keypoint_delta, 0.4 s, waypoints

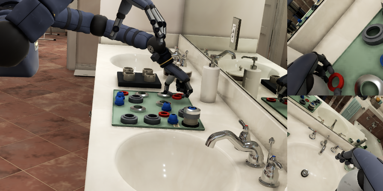R -6 162 1023, 0 100 0, 100 1 -1, 96, tips 15 -12 123, 21 106 124, 4 106 125, -13 107 122, -28 104 102. L 169 472 1544, 0 100 0, -97 0 23, 20, tips 17 -22 107, 17 -70 108, 6 -43 70, -10 -40 62, -21 -39 56. Base. Camera 497, 2 29 96, 100 -8 0

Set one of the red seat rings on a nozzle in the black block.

R499500501500499499500499499 L446474584514500491487500508t500494498i501508497m500500496r500500496l501499497 B500500500
